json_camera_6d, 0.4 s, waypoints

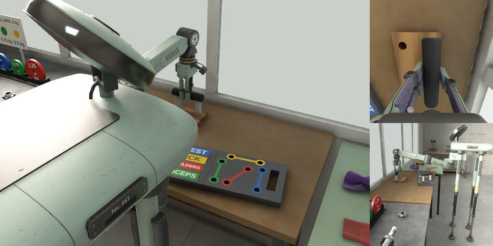R 11 -117 1492, 1 84 54, 49 -47 73, 31. Base. Camera 791, -1 -85 -53
{"arm": {"position": [0.011, -0.117, 1.492], "rotation": [-0.872, -0.258, 0.415, 0.489, -0.471, 0.735], "gripper": 0.031}, "base": [0.000, 0.000, 0.000]}

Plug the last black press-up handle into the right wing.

{"arm": {"position": [0.011, -0.138, 1.479], "rotation": [-0.872, -0.257, 0.416, 0.489, -0.471, 0.734], "gripper": 0.000}, "base": [0.000, 0.000, 0.000]}
